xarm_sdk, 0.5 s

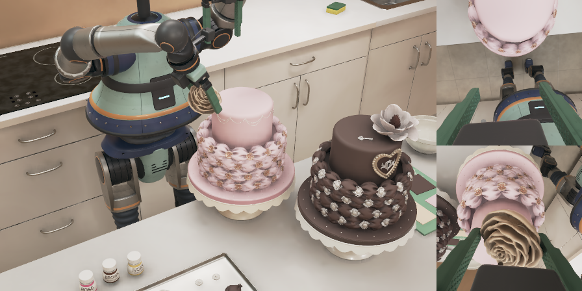R 494 -50 1302, -19 44 -88, -98 -19 11, 75. L 335 93 1378, 0 0 -100, 0 -100 0, 80. Camera 1537 -628 1970, -72 42 -56, 51 86 -1
right.set_servo_cartesian([494.1, -50.2, 1302.2, 172.6, 27.7, -82.6])
right.set_gripper_position(793)
left.set_servo_cartesian([334.9, 93.2, 1378.4, 180.0, 0.0, 0.0])
left.set_gripper_position(850)

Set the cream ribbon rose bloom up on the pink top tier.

right.set_servo_cartesian([473.1, 51.9, 1315.9, 172.3, 28.0, -92.0])
right.set_gripper_position(742)
left.set_servo_cartesian([334.9, 93.0, 1378.3, 180.0, 0.0, 0.0])
